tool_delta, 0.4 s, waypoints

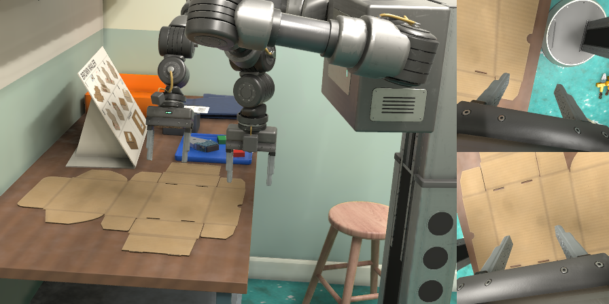R -130 547 1582, -4 92 -38, -99 0 11, 76. L 69 550 1463, 0 100 0, 99 0 -11, 80. Base. Camera 653, 1 32 95, 100 -4 0

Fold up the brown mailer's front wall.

R513505575499499500468 L534495562500500499434 B500500500
